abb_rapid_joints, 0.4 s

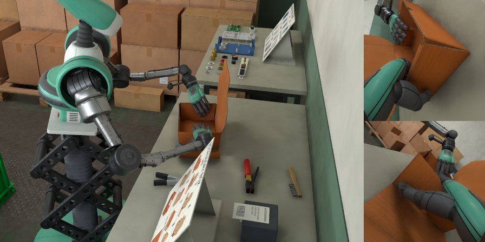R joints 32 39 -35 87 104 -61 -85, 494 -104 7, 16 41 -90, -1 91 41, 80, tips 85 54 95, 26 143 97, 4 153 102, -18 145 97, -40 123 85. L joints 32 31 -22 92 72 -69 -93, 561 147 35, 52 -11 -85, 18 98 -2, 15, tips 15 -36 122, 21 -67 124, 5 -66 124, -12 -64 121, -28 -66 110. Torso joints 236. Base. Camera 157 -1586 993, 15 86 -49, 99 -16 2
T_ROB_R: MoveAbsJ [32.5,39.4,-34.8,87.0,103.7,-61.3,-84.5], vmax, fine, tool0;
T_ROB_R: g_MoveTo 79.9;
T_ROB_R: Set_thumb [85.1,53.5,95.4];
T_ROB_R: Set_index [26.4,143.5,96.8];
T_ROB_R: Set_middle [4.0,153.3,101.7];
T_ROB_R: Set_ring [-17.9,144.7,97.2];
T_ROB_R: Set_little [-39.7,122.9,84.8];
T_ROB_L: MoveAbsJ [32.1,31.0,-21.7,91.7,71.9,-69.4,-93.3], vmax, fine, tool0;
T_ROB_L: g_MoveTo 15.2;
T_ROB_L: Set_thumb [14.8,-36.4,121.9];
T_ROB_L: Set_index [21.2,-67.2,124.1];
T_ROB_L: Set_middle [4.5,-65.9,124.5];
T_ROB_L: Set_ring [-12.5,-63.9,121.1];
T_ROB_L: Set_little [-27.7,-66.3,109.7];
Set_torso [236.4];
Set_base [0.0,0.0,0.0];

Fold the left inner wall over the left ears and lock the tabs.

T_ROB_R: MoveAbsJ [32.3,39.4,-34.8,87.0,103.7,-61.2,-84.8], vmax, fine, tool0;
T_ROB_R: g_MoveTo 81.9;
T_ROB_R: Set_thumb [78.5,51.3,101.2];
T_ROB_R: Set_index [26.5,143.4,96.8];
T_ROB_R: Set_middle [4.1,153.6,101.5];
T_ROB_R: Set_ring [-17.9,144.8,97.1];
T_ROB_L: MoveAbsJ [30.4,29.1,-16.1,85.6,83.6,-70.2,-100.2], vmax, fine, tool0;
T_ROB_L: g_MoveTo 0.0;
T_ROB_L: Set_thumb [18.0,-66.6,107.3];
T_ROB_L: Set_index [19.9,-49.0,118.7];
T_ROB_L: Set_middle [4.3,-52.9,121.2];
T_ROB_L: Set_ring [-11.6,-56.8,118.8];
T_ROB_L: Set_little [-27.7,-63.6,109.1];
